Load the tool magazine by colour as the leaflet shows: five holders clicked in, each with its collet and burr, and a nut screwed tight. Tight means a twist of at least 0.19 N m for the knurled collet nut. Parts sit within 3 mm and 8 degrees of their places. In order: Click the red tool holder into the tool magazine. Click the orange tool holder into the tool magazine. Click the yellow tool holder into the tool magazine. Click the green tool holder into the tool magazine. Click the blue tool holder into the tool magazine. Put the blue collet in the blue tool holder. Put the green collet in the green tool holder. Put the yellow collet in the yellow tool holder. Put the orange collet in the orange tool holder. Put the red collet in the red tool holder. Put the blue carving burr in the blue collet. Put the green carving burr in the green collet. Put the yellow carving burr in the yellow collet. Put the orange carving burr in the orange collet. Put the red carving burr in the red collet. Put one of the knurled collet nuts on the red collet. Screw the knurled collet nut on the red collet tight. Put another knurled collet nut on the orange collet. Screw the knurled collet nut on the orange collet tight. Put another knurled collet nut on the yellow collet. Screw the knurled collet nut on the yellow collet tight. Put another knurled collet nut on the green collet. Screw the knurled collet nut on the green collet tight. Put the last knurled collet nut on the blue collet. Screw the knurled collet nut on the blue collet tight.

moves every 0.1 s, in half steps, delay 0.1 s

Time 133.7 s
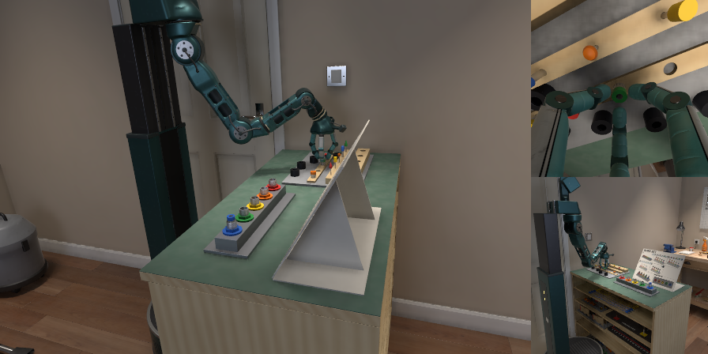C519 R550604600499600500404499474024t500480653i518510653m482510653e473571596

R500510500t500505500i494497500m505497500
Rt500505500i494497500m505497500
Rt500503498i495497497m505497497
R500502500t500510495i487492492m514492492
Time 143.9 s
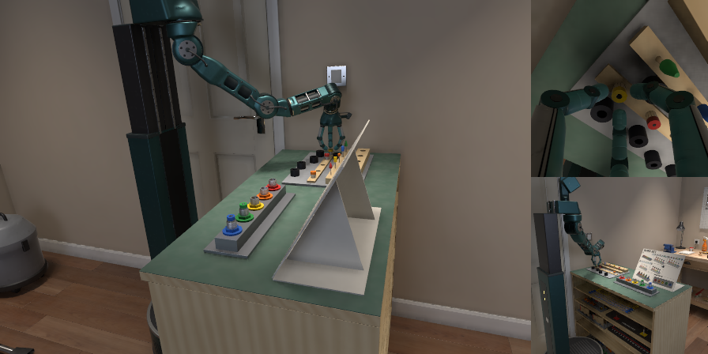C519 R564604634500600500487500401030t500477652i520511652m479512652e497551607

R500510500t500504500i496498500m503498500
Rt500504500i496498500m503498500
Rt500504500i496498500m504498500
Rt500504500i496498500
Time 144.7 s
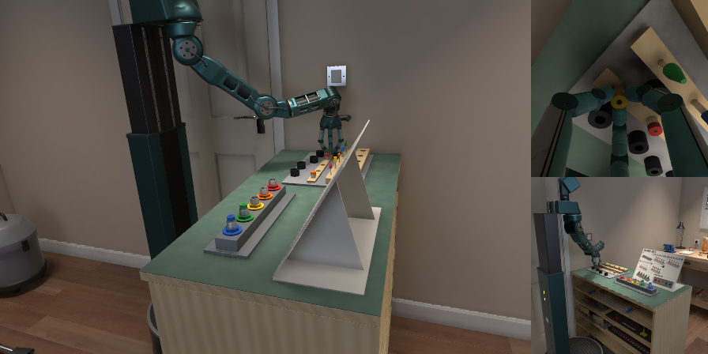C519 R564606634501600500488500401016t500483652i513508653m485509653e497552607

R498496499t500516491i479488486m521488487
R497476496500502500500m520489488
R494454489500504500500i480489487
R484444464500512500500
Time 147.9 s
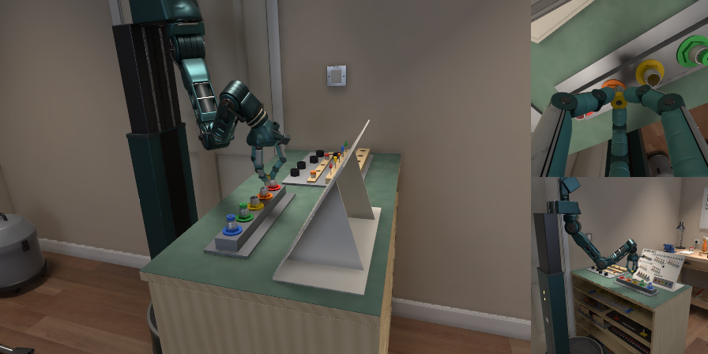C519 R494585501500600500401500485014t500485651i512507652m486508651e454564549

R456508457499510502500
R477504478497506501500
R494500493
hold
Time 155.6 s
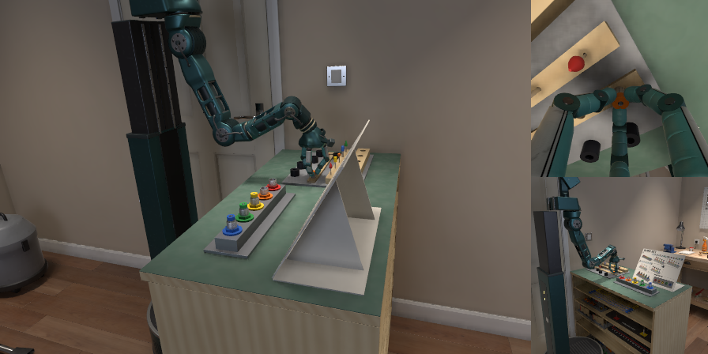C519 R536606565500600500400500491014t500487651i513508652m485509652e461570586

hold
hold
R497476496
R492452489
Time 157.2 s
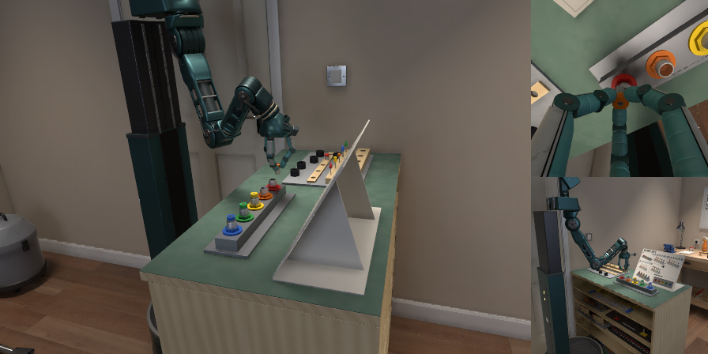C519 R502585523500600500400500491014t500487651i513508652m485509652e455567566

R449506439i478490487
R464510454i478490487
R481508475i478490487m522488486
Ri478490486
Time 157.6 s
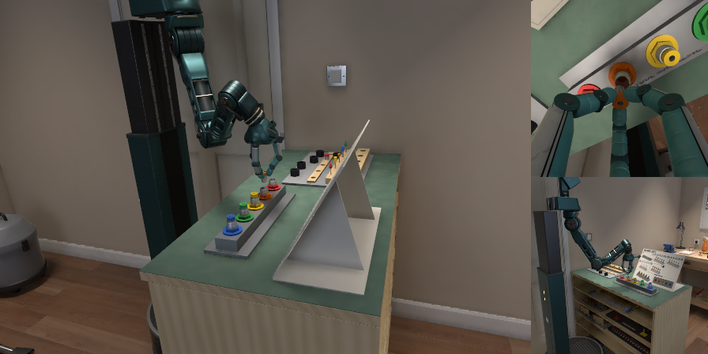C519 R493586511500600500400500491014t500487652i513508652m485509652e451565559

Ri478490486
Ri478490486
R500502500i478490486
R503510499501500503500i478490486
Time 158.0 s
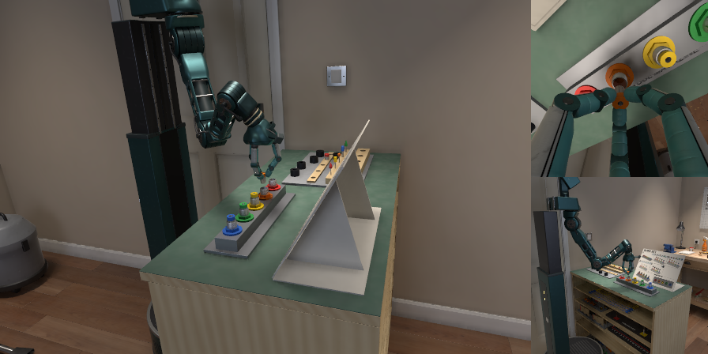C519 R493586510500600500400500491014t500487652i513508652m485509652e451564558

R504518497i478490486
R505522498500500504500i478490486m522488485
R503524499i478490486m522488485
R502522501i478490487m522488486
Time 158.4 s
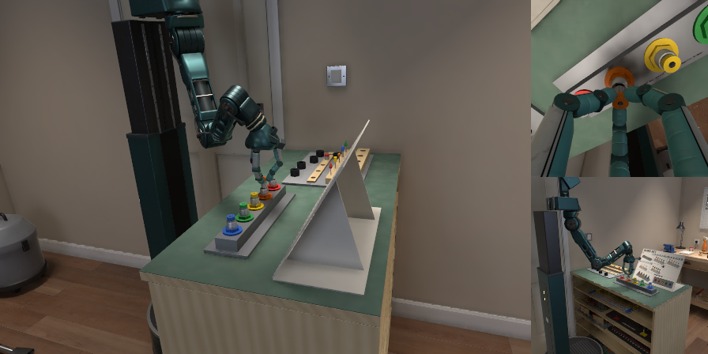C519 R493590510497600501400497491014t500487652i513508652m485508652e451565559

R499520502i478490486
R500516500i478490486
R500512500i478490486
R500508500i478490486
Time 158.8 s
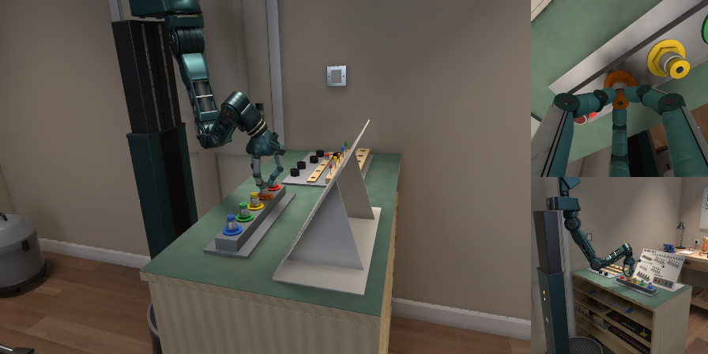C519 R493594510497600501400497491014t500486652i513508652m485508652e451566561

Ri478491486
R500500500i478491486
Ri478491486
Rt500511495i483493491m517491491
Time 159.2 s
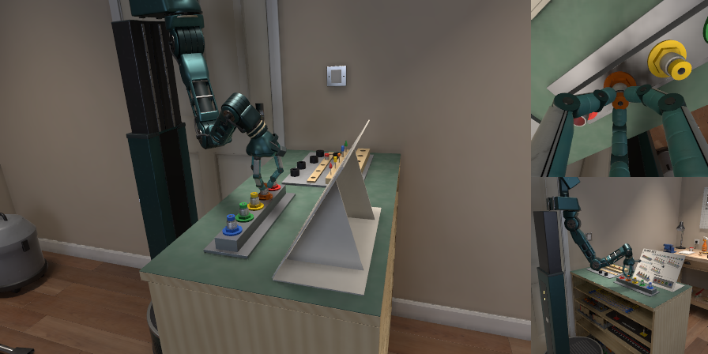C519 R493595510497600500400497491014t500486652i513508652m485508652e450566561

R500498500t500504498i494497497m506497497
R500496500t500499500i501500500m499500500
R500496500t500499500
R500492500t500498500i501501500m499501500
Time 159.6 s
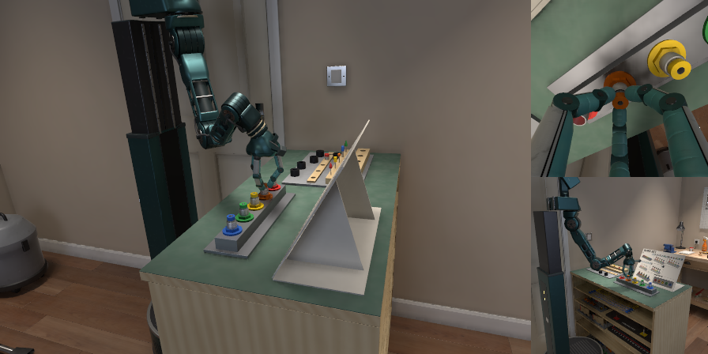C519 R493594510497600501400497491017t500485652i515509653m484509652e450566561

R501476503t500498499i501501499m499501499
R506460507501498498500t500494499i505503499m495503499
R516462527501494498500t500489500i509505500m491505500
R528472549500490500500m493504501
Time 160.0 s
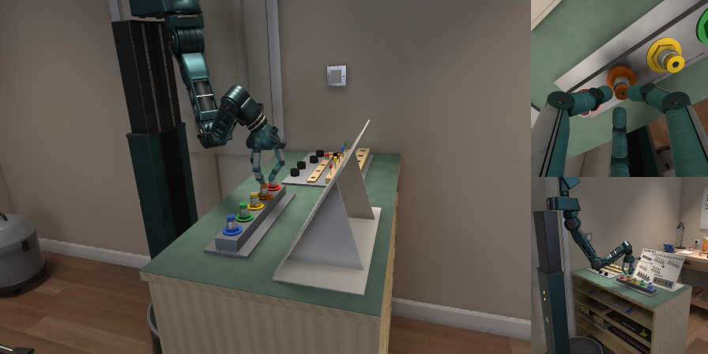C519 R494589511498600500401498490025t500480651i518510652m481511652e451565559

R542482571500484500500t500494501
R550490586501482498500
R552498591501480498500
R552502591501480498500
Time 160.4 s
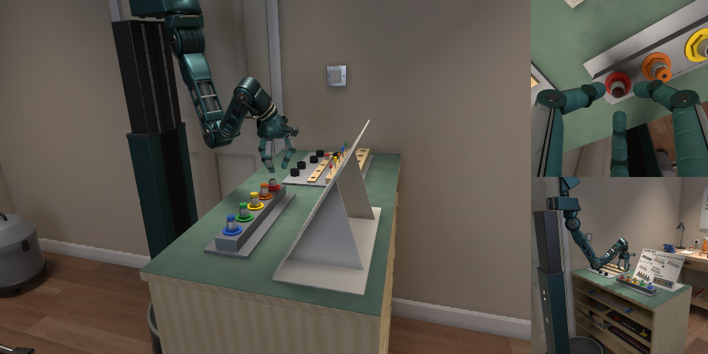C519 R503585527499600500402499479039t500472652i524514652m475514653e455566564

R552504591501482498500
R554506592501482498500
R555508590501482498500
R553510589501480498500
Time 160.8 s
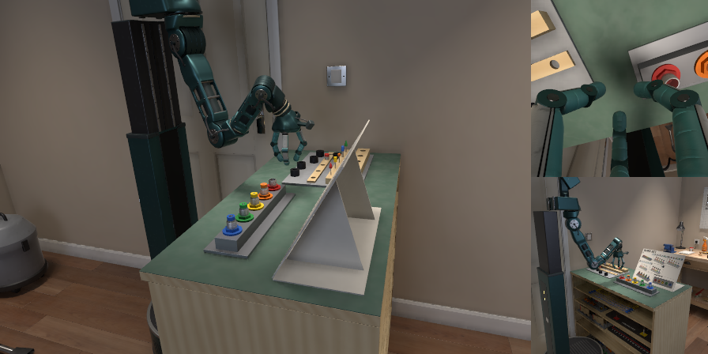C519 R515586546499600499406499465040t500472653i524514652m475514653e458568573

R552510591501480498500
R552510591501482498500
R553508589501482498500
R553508589500482500500
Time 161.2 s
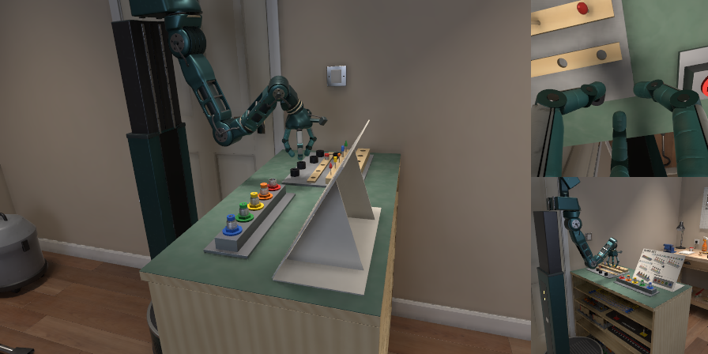C519 R526588565500600499412500452040t500472653i524514652m475514653e462569581

R554508592502480501500
R554508592503480499500
R553506589501482498500
R553508589501482498500
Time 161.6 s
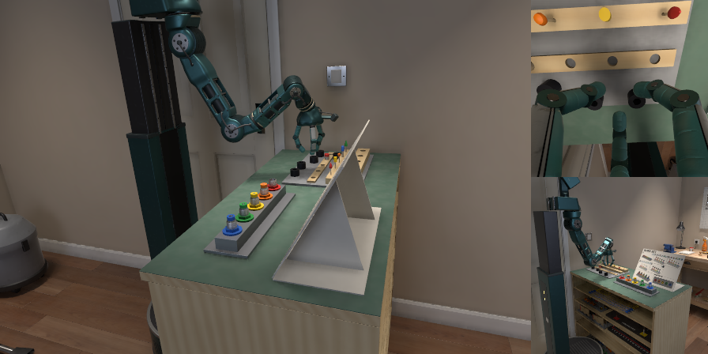C519 R538590584500600500420499440040t500472653i524514652m475514653e468567587

R553508589501480498500
R553508589501480498500
R551506588501482498500
R549506583501484498500
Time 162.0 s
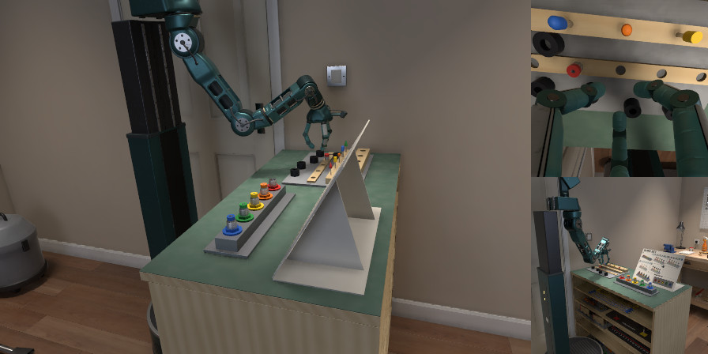C519 R549592603500600499429499430040t500472653i524514652m475514653e476563593

R541506568501486498500
R531504552501488498500
R516502527
R505500509
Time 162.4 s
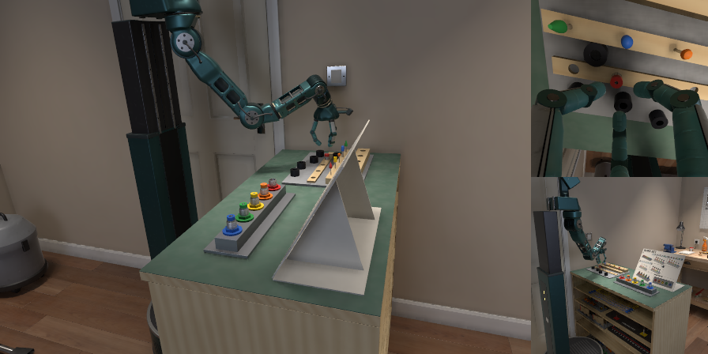C519 R557593617500600499436499423040t500472653i524514652m475514653e484559599

hold
hold
R498522499502500501500t500503500i498499500m503499500
R498544499t500505500i496498500m504497500
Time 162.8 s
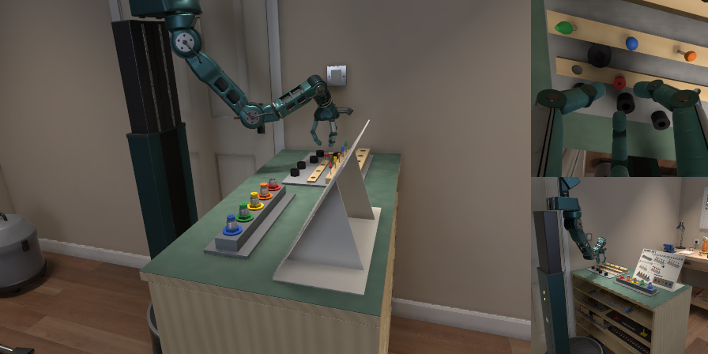C519 R557593617501600500436500423040t500472653i524514652m475514653e484558600

R498552499t500505500
R500546500t500505500i496498500m505497500
R500536500t500505500i496498500m505497500
R500522500t500505500i496498500m505497500
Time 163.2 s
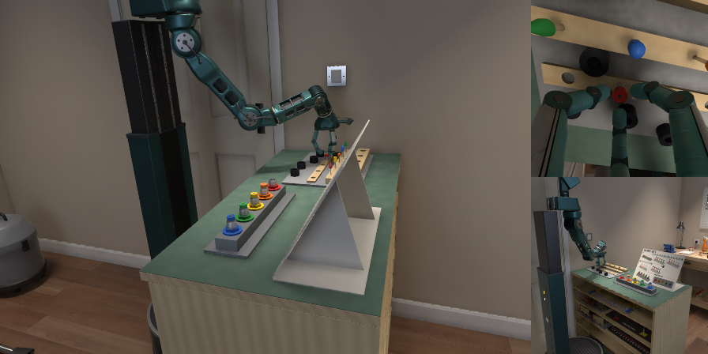C519 R557604617500600500436500423028t500479653i520512652m481511653e482560600

R500510500t500505500i496498500m505497500
Rt500505500i496498500m505497500
Rt500505500i496498500m505497500
Rt500501500i496497500m500500499
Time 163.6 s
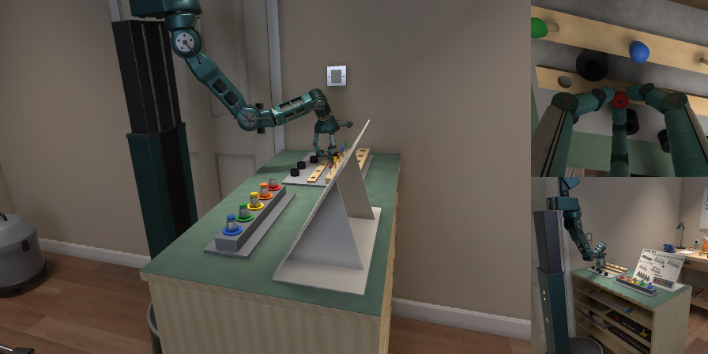C519 R557606617500600500436500423017t500484653i516509653m486508654e481560600

Rt500505497i495497497m506496496
Rt500511494i487492492m515491491
Rt500513493i485491490m517490490
Ri485492492
R498496499m516491491
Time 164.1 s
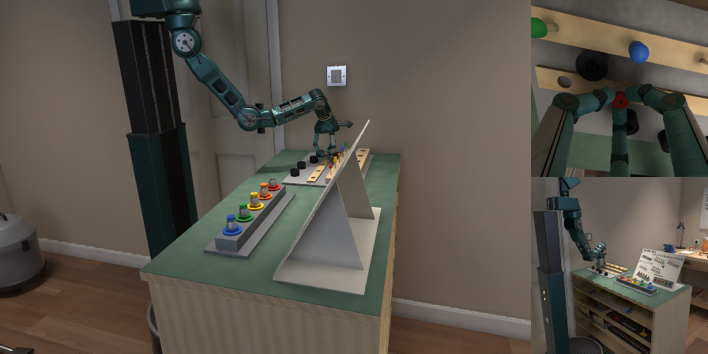C519 R557606617500600500436500423014t500485652i514508652m487508652e481560600

R497474496
R493452488500504500500
R479442466500510500500
R463448443500516500500
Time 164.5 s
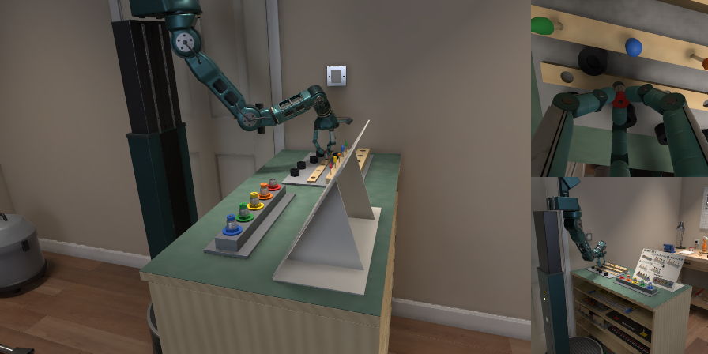C519 R556601616500600500435500424014t500486652i514508652m487508652e481560599

R450462423499520502500t500513494i485491491m517490491
R444478412499522502500t500514493i483490490m519489489
R442494407499522502500t500516492i481489488m521488487
R442504407499522502500t500517491i480488487m521487486
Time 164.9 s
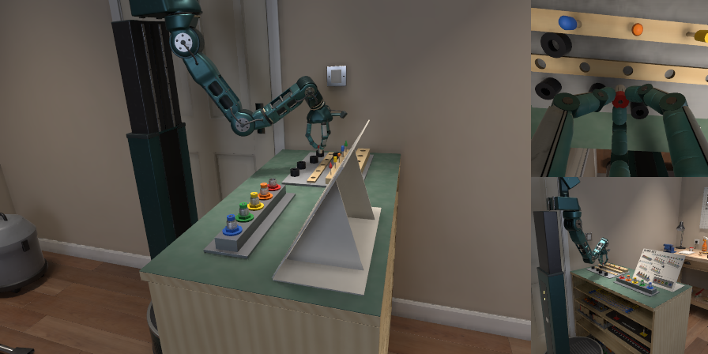C519 R547592602501600500426501433014t500486652i514508652m487508652e475564594

R441508408499520502500
R441506408499520502500
R441500408499520502500
R441494408500520500500
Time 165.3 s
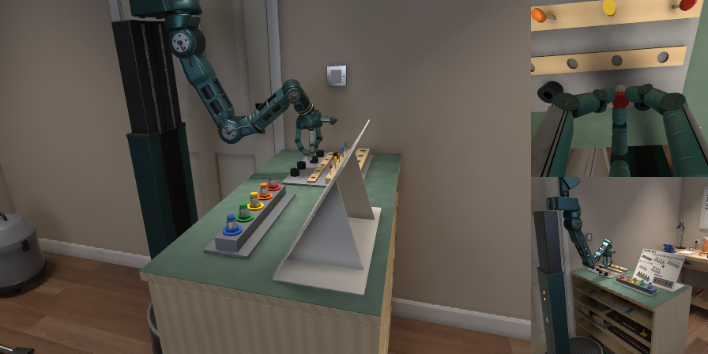C519 R534593582500600500416500445014t500486652i514508652m487508652e465569587

R442488411500520500500
R442480411499520502500
R444476412499520502500
R445474410497520501500
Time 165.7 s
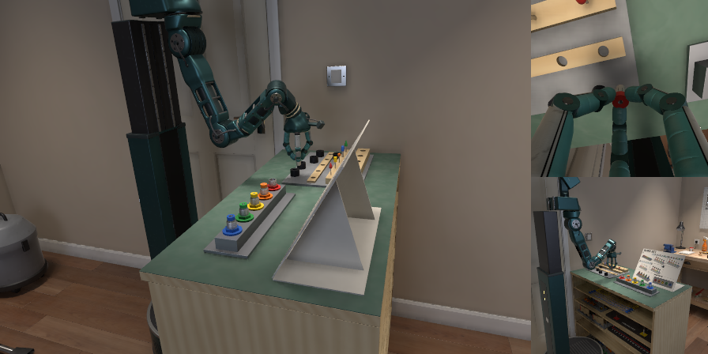C519 R522591563501600501409501458014t500486652i514508652m487508652e458570582

R445476410497520501500
R444478412499520502500
R444486412499520502500t500514493i483490490m518489489
R447496415499520502500t500516492i481489488m520488487
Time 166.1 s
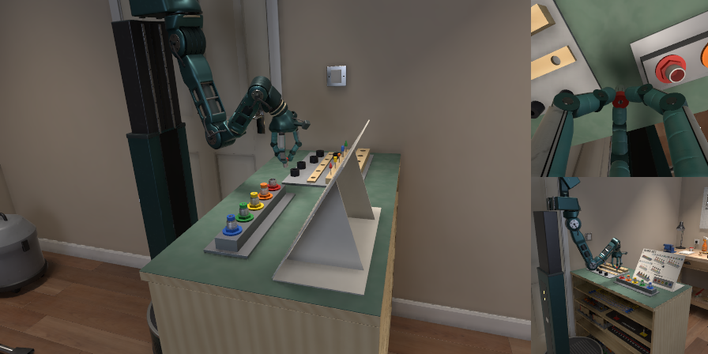C519 R510586544501600500404501472014t500486652i514508652m487508652e455569574

R454504430499518502500t500517491i480489487m521487486
R467508449500512500500m521487486
R482508472500506500500t500514493i483490490m518489489
Rt500511494i486492492m515491491
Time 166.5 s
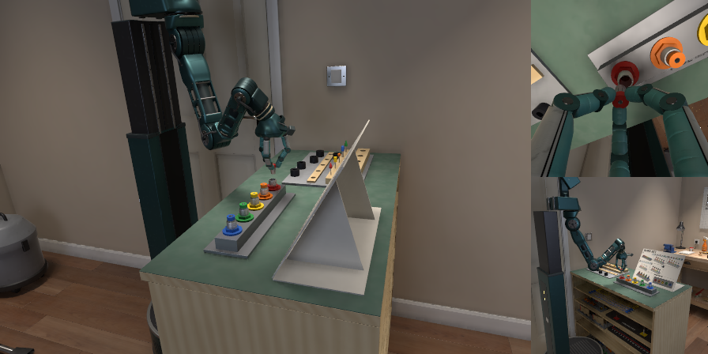C519 R500586529500600501401501484014t500486652i514508652m487508652e452568569

Rm515491491
R501498503497500501500m515490491
hold
R500500500
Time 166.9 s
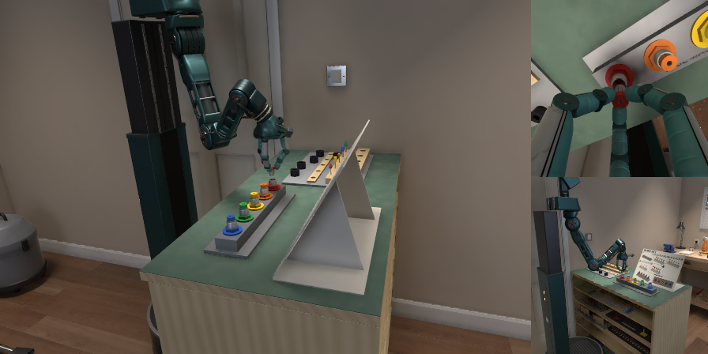C519 R499586528500600500401500486014t500486652i514508652m487508652e452568568

R500502500
R502510501502500501500
R501518503
R501524503
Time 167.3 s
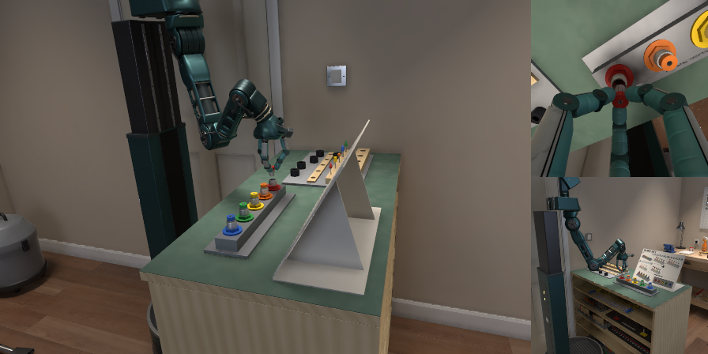C519 R499587528500600500401500486014t500485652i514508652m487508652e452569569

R500524500501500498500
R500522500
R500520500
R500516500
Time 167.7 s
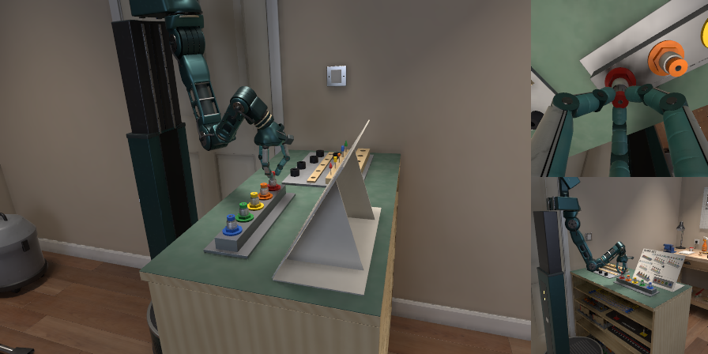C519 R500592528500600501401500485014t500486652i514508652m487508652e450570571

R500512500
hold
hold
Rt500510496i488493494m512492493
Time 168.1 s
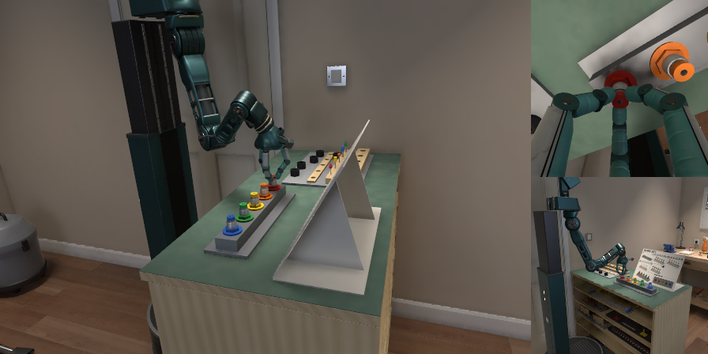C519 R500595528500600501401501485014t500486652i514508652m487508652e449570572

R500498500t500503499i496498498m504497498
R500496500t500499500i501500500m499500500
R502492501
R503476504t500498500i501501500m499501500
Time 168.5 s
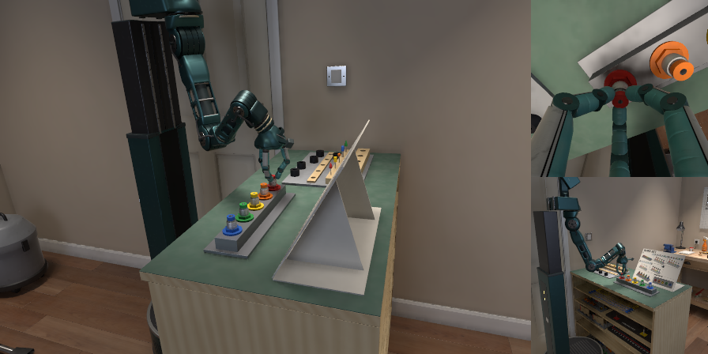C519 R500594528500600501401500485017t500484653i515509652m486508653e449570572

R507462508t500498499i502501499m498501499
R525462527500498500500t500494500i505503500m495503500
R543472549t500494500m494503500
R561482568499496502500t500495500
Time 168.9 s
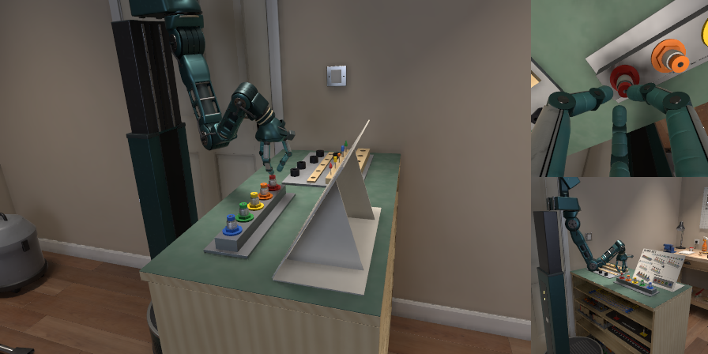C519 R502588530501600501401501485023t500481652i518510652m483510652e452569570

R571488580500494500500
R573494585500494500500t500499500
R573498585500496500500
R573502585500496500500
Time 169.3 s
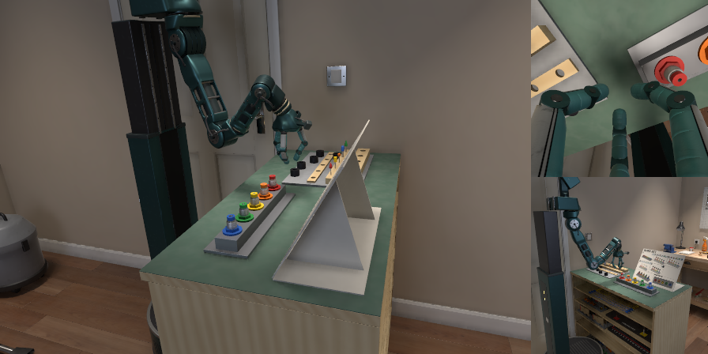C519 R516585546500600500402500482032t500476652i521512652m479512653e459569575

R573504585501494498500
R573504585
R575502586501496498500
R575502586501494498500
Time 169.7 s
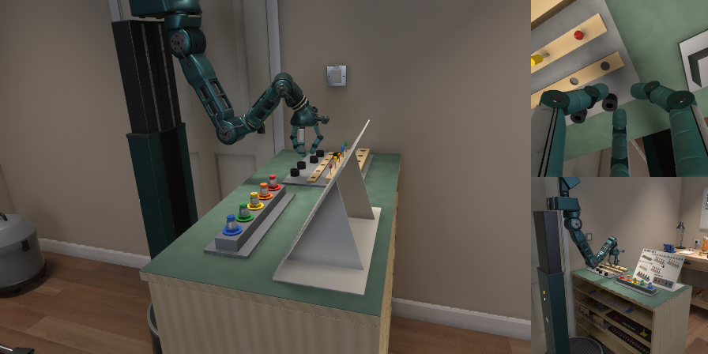C519 R532586564499600500402500478032t500476652i521512652m479512653e466567582

R574502583501494498500
R571504584501496498500
R571502584501496498500
R573502585501494498500
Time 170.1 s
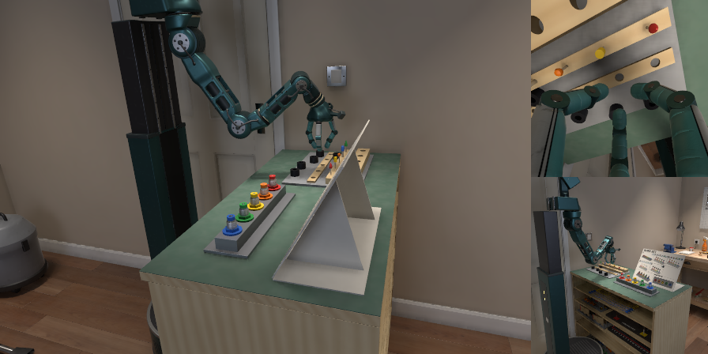C519 R547587582500600500403500475032t500476652i521512652m479512653e475564588

R574502583
R572504582499496497500
R569506579499494497500
R557506567
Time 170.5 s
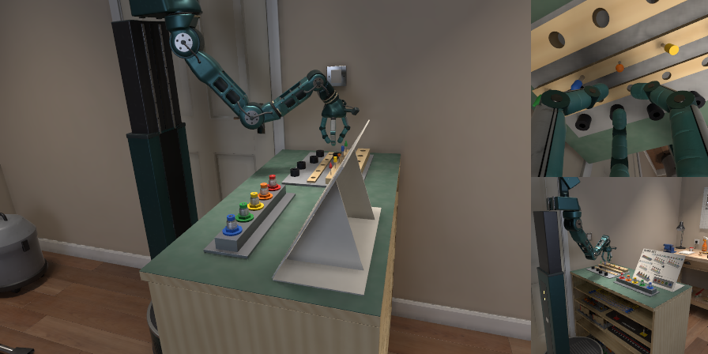C519 R563587600500600500404500472032t500476652i521512652m479512653e486557596

R541506550501498498500
R521504525
R507500508
hold
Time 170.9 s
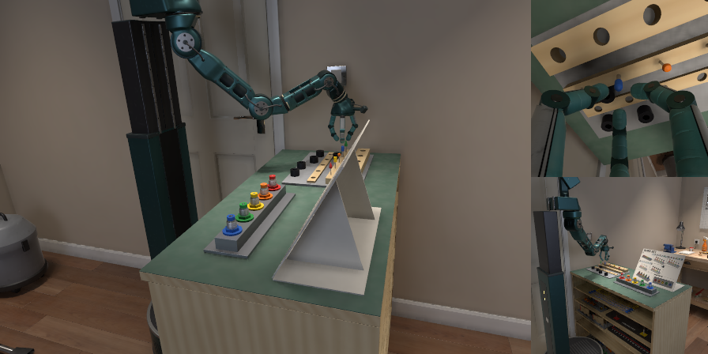C519 R572589611500600500405500469032t500476652i521512652m479512653e493551601

hold
hold
hold
R500518500t500504500i496498500m505497500
